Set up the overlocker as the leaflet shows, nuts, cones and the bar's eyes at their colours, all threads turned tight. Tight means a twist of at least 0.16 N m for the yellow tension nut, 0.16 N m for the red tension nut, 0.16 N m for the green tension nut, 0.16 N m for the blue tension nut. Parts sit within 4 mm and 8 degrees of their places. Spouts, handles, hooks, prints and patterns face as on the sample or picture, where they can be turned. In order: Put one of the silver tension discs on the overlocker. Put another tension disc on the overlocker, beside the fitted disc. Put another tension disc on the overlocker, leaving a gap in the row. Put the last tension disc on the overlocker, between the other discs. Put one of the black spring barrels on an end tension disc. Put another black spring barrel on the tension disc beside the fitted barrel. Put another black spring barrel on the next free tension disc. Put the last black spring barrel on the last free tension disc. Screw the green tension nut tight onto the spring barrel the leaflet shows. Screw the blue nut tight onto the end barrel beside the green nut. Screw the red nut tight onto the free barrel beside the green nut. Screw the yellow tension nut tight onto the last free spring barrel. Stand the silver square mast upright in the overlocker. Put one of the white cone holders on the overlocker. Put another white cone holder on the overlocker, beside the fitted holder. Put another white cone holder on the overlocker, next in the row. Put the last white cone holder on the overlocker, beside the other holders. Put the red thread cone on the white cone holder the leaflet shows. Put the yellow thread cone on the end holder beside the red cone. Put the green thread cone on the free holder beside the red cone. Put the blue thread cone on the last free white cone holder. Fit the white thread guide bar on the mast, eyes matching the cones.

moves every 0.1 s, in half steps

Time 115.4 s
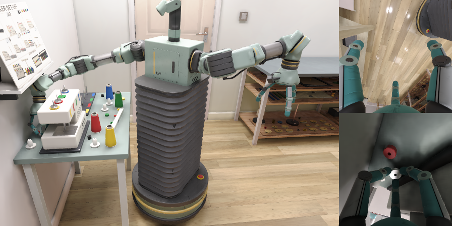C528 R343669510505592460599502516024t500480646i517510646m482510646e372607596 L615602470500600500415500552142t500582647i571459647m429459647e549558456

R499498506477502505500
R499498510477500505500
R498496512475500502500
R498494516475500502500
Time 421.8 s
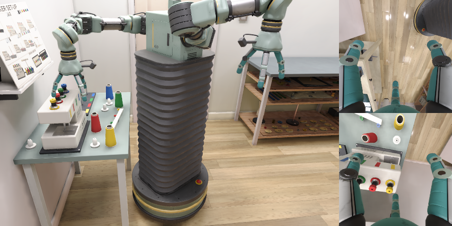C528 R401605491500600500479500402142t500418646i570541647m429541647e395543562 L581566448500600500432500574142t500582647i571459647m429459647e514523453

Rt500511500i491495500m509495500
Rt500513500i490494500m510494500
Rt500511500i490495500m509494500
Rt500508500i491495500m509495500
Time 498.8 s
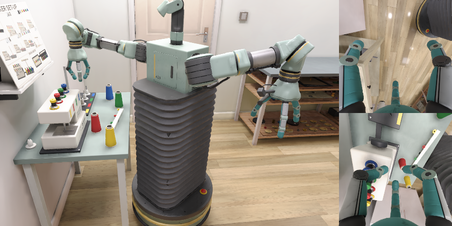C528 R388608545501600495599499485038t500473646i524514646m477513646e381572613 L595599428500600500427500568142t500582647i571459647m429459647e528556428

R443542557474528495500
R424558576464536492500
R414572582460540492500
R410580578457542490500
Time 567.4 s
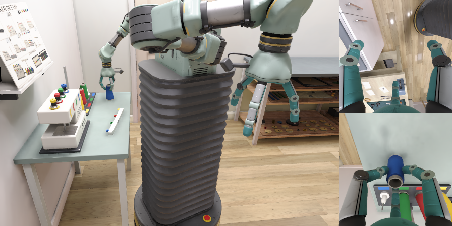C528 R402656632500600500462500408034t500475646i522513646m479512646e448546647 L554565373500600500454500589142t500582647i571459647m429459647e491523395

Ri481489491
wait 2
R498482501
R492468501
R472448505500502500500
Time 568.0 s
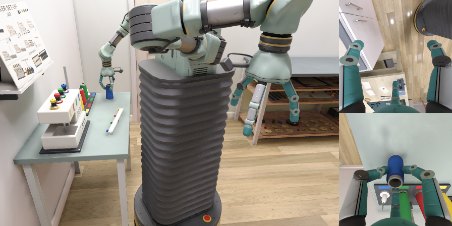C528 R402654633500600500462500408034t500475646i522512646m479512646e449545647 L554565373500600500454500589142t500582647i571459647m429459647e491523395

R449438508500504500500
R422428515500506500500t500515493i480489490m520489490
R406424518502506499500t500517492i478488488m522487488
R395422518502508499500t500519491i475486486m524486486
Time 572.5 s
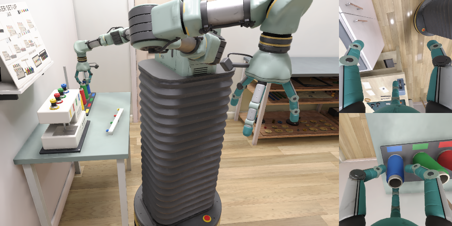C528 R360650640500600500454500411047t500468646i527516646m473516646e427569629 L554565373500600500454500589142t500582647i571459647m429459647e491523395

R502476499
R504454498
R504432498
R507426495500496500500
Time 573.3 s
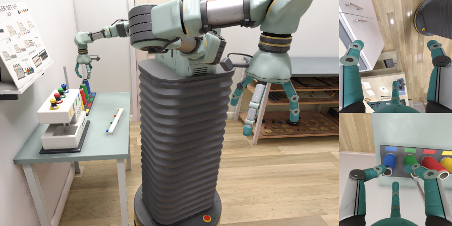C528 R366636633499600500473500404047t500468646i527516646m473516646e434559637 L554565373500600500454500589142t500582647i571459647m429459647e491523395

R585494402498436501500
R587506401498438501500
R587516397500438500500
R591526391500434500500
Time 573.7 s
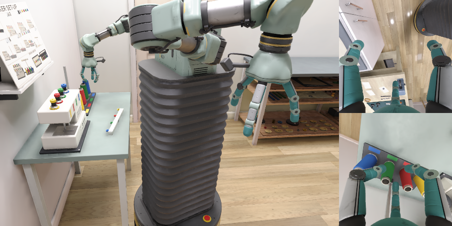C528 R380637616498600500508500400047t500468646i527516646m473516646e441552643 L554565373500600500454500589142t500582647i571459647m429459647e491523395

R595534385501430497500
R597538379499426498500
R599540379499426498500
R599540379499426498500
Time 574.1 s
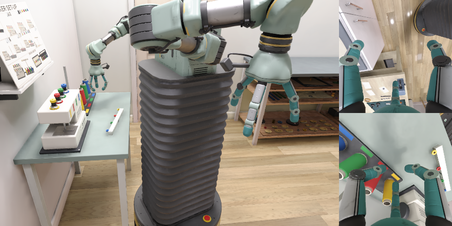C528 R396644597499600500548500412047t500468646i527516646m473516646e441553643 L554565373500600500454500589142t500582647i571459647m429459647e491523395

R599540379501428497500
R597542379502428499500e462562466
R597542379500426500500
R597542379500426500500
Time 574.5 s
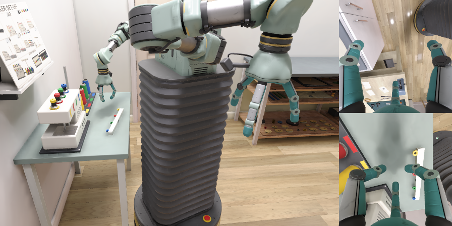C528 R411651577499600500579501439047t500468646i528516646m473516646e436562638 L554565373500600500454500589142t500582647i571459647m429459647e491523395

R598542381500424500500
R597544384499426498500
R586546395500428500500
R573548409500434500500
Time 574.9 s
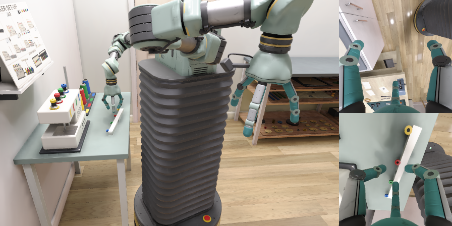C528 R426659558500600500597500477047t500468646i528516646m473516646e429578627 L554566373500600500454500589142t500582647i571459647m429459647e491523395

R550544438500450500500
R531536465500468500500
R514522488
hold
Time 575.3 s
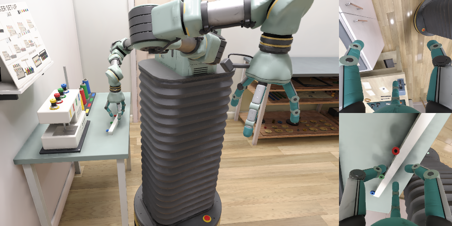C528 R431664552499600500600501495047t500468646i528516646m473516646e427588620 L555566373500600500454500589142t500582647i571459647m429459647e491523395

hold
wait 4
R499498503
hold
hold
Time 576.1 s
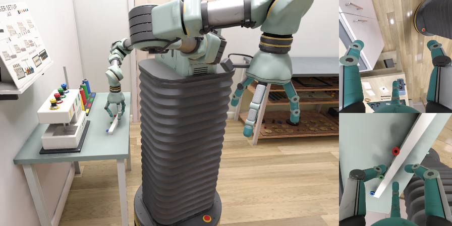C528 R431665552500600500600500495047t500468646i528516646m473516646e427588620 L555566373500600500454500589142t500582647i571459647m429459647e491523395

hold
R503512503
R504528505
R504540505
R503540503
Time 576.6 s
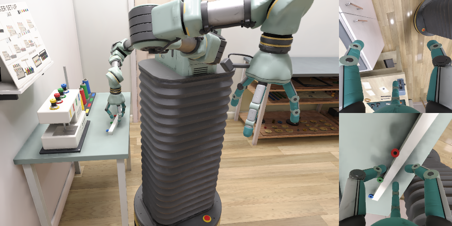C528 R431668553500600500600500495047t500468646i528516646m473516646e428589620 L555566373500600500454500589142t500582647i571459647m429459647e491523395

R503528501
hold
hold
hold
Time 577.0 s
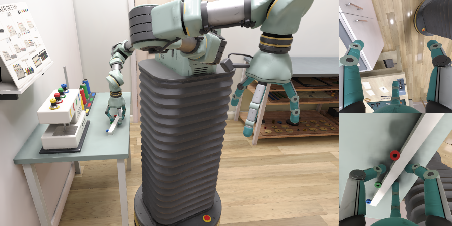C528 R431672553500600500600500495047t500468646i528516646m473516646e429591619 L555566373500600500454500589142t500582647i571459647m429459647e491523395

hold
Rt500507500i493496500m507496500
Rt500511500i490494500m510494500
Rt500508500i493496500m506496500
Rt500507498i490494496m510494496
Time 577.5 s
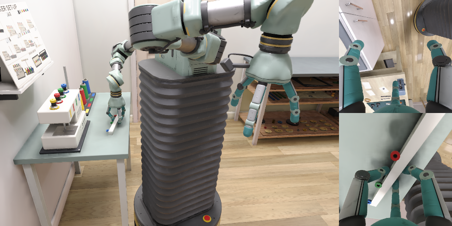C528 R431672553500600500600500495031t500476646i520512647m479512647e429591619 L555566373500600500454500589142t500582647i571459647m429459647e491523395

Rt500518491i477487486m523486486
Rt500528484i466480475m534480474
Rt500529483i468480475m532480475
Rt500530483i477480481m524480480
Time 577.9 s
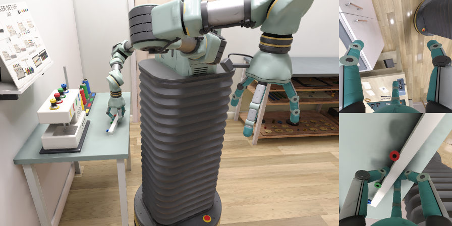C528 R431672553500600500600500495015t500478645i506510641m492510641e429591619 L554566373500600500454500589142t500582647i571459647m429459647e491523395

Rt500528485i484481486m518481484
Rt500526486i486481487m516481485
Rt500524487i489482489m514481487
Rt500523489i492483491m511482490
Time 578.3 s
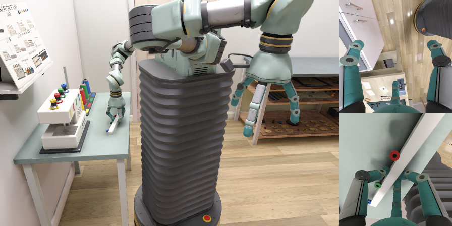C528 R431672553500600500600500495014t500478645i506510641m492510642e429591619 L555566373500600500454500589142t500582647i571459647m429459647e491523395

R501496502t500521490i495484493m508483492
R499482503499504498500t500520490i496484494m506483492
R496462506500512500500t500520491i498485495m504484494
R486438519500534500500t500519491i500486496m502485495
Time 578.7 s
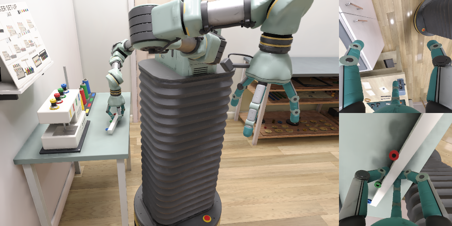C528 R431669553500600500600500492014t500477646i507509642m493509642e428590620 L554566373500600500454500589142t500582647i571459647m429459647e491523395

R474420532499556503500t500518492i502486498m500485496
R461412551499574503500i503487498m499486497
R452410561499584503500t500518492i504487498m498486497
R443412567499588503500t500518492i504488498m497487498
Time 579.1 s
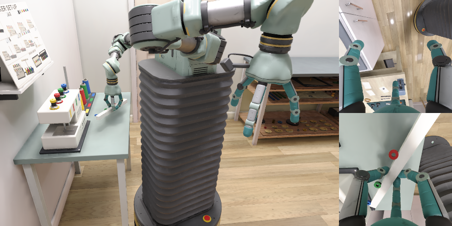C528 R425655561499600500588501453015t500476646i509508643m492508643e429579627 L555566373500600500454500589142t500582647i571459647m429459647e491523395

R439416567498586501500t500517493i504489499m496488498
R441426561498578501500t500516493i505490499
R444434554498570501500m496489498
R439436551499570503500i505491499
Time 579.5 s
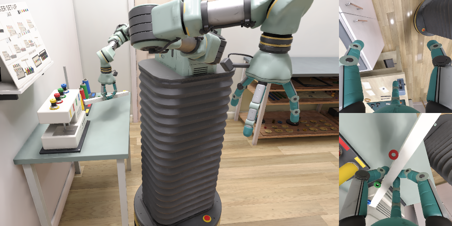C528 R415643571498600500559501419016t500476646i509508643m491508643e433565635 L554566373500600500454500589142t500582647i571459647m429459647e491523395

R429432553499576503500t500516493m496490499
R420428557499582503500i505490499m497489498
R416426559498584501500t500518492i504489499m498488498
R414426560500586500500
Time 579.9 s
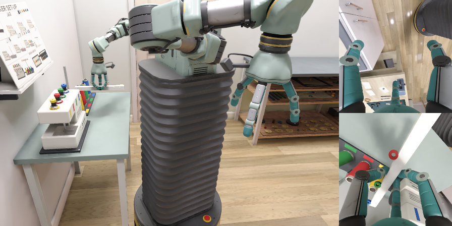C528 R402632580497600500517501401016t500476646i509508643m491508643e436557639 L554566373500600500454500589142t500582647i571459647m429459647e491523395

R410426559499588498500
R408426560499588498500
R407430558500586500500m497489498
R411434552500578500500t500517492i505490499
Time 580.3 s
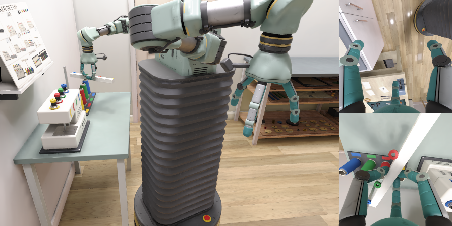C528 R386621590499600501468500405016t500476646i509508643m491508643e436554640 L554565373500600500454500589142t500582647i571459647m429459647e491523395

R415442546500570500500i505491500m496490499
R410440544500566500500t500516493
R399438544502568499500
R385434546503572501500
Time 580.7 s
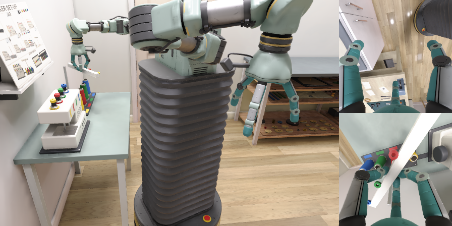C528 R370611597500600501434501425016t500476646i509508643m491508643e431555636 L554565373500600500454500589142t500582647i571459647m429459647e491523395

R373434544503574501500
R371442543501572502500
R375450539501570502500
R392468532501564502500t500515494i506492500m495491499
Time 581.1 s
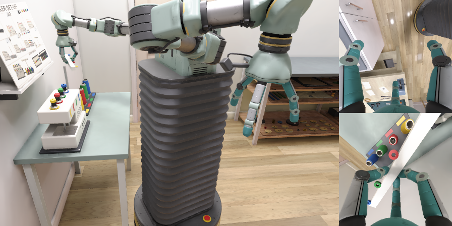C528 R349602604501600501410501457016t500476646i509508643m491508643e418556622 L554565373500600500454500589142t500582647i571459647m429459647e491523395

R409482525501558502500
R435494516501546502500
R456502510501534502500
R476510506501522502500
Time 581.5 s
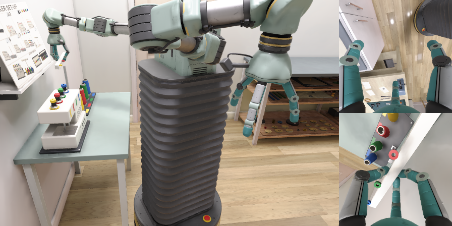C528 R338602607501600500402501482017t500476646i509508643m490508643e408553607 L554565373500600500454500589142t500582647i571459647m429459647e491522395

R488516503501514502500t500516493i505491500m497490499
R496514502i505491499
R501508502
hold
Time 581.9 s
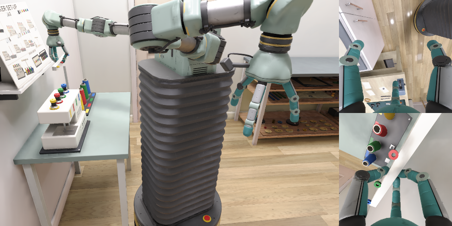C528 R336604607501600500401501487017t500476646i509508643m490508643e406553603 L554565373500600500454500589142t500582647i571459647m429459647e491522395

Rm496490499
hold
Rt500517492i505490499m497489498
hold
hold
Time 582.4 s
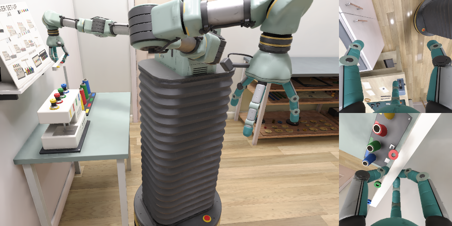C528 R336604607500600500401500487016t500476646i509508643m491508643e406554603 L554565373500600500454500589142t500582647i571459647m429459647e491522395

Rt500518492i504490499m497488498
Rt500519491i503489498m498488497
R507496497m498487497
R509494496
hold
Ri503488498
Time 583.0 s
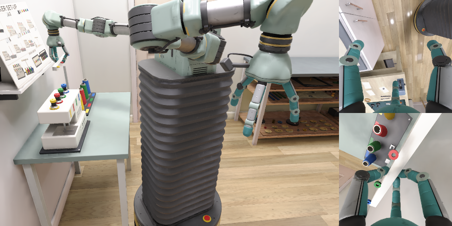C528 R337604607500600501401500487016t500476646i509508643m491508643e407554604 L554565373500600500454500589142t500582647i571459647m429459647e491522395

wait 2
R506498500
R510498498499502498500
R514500496498502496500
R517500495
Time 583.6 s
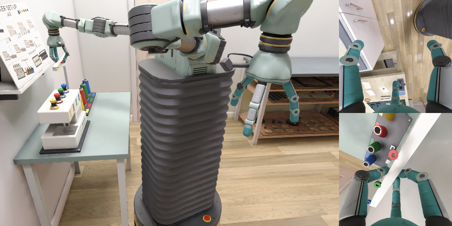C528 R337604607501600500401501487016t500476646i509508643m491508643e407554605 L554565373500600500454500589142t500582647i571459647m429459647e491522395

R517500495500502496500
R517500495500502496500
R517502495500504496500
R518502492500502496500
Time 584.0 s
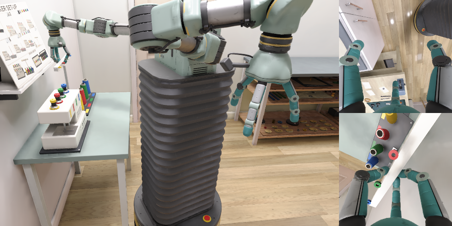C528 R340605606504600500401504488016t500476646i509508643m491508643e408555606 L554565373500600500454500589142t500582647i571459647m429459647e491522395

R519502494498502496500
R517500495500502496500
R514502498498502496500
R510506498
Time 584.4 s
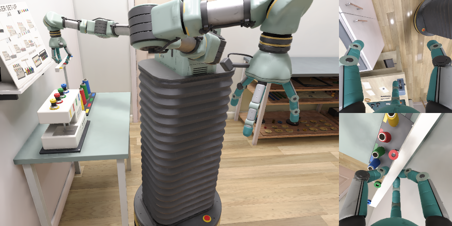C528 R342606605506600500401506490016t500476646i509508643m491508643e409556608 L554565373500600500454500589142t500582647i571459647m429459647e491522395

R506510498
R504512498
R504512498
R504512498
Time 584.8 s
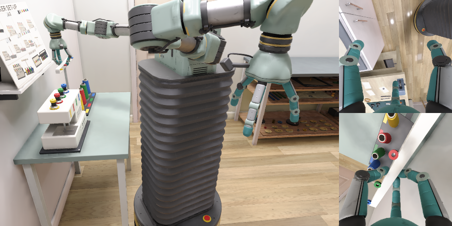C528 R342608605507600499401506490016t500476646i509508643m491508643e409557608 L554565373500600500454500589142t500582647i571459647m429459647e491522395

R504496500
hold
hold
hold
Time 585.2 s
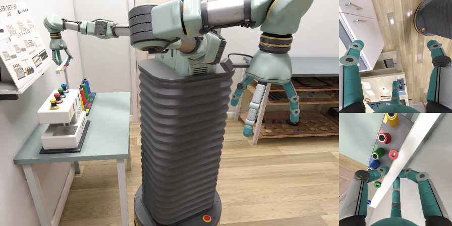C528 R342608605507600499401507490016t500476646i509508643m491508643e409557608 L554565373500600500454500589142t500582647i571459647m429459647e491523395

hold
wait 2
R506496498t500520490
R506500498
R506504498
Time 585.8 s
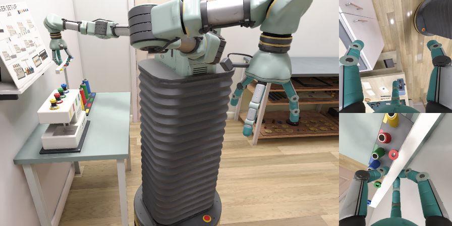C528 R342608605507600499401506490016t500476646i509508643m491508643e409557608 L554565373500600500454500589142t500582647i571459647m429459647e491522395

R504508498
R504510498t500521490i502487498m499486497
R504514498503500501500t500522489i501486497m500485496
R504514498t500523488i500485496m501484495
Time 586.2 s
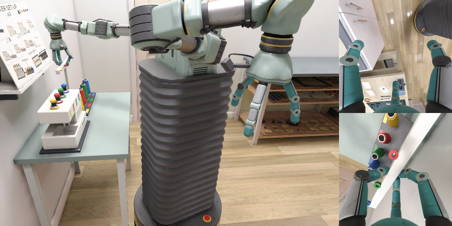C528 R342609605506600499401506490016t500476646i509508643m491508643e409557608 L555566373500600500454500589142t500582647i571459647m429459647e491523395

R503498501500500500500i501485496
hold
hold
R503496501
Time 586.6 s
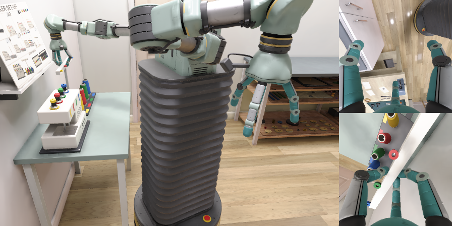C528 R342609605506600499401506490016t500476646i509508643m491508643e409557608 L554566373500600500454500589142t500582647i571459647m429459647e491523395

hold
hold
Rt500524488i500485496
R503498503
R504502505
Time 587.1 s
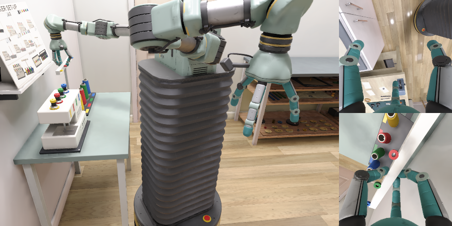C528 R342609605506600499401506490016t500476646i509508643m491508643e409557608 L554565373500600500454500589142t500582647i571459647m429459647e491522395

R502506506503500501500
R503510503
R503512503
R503516501500500500500
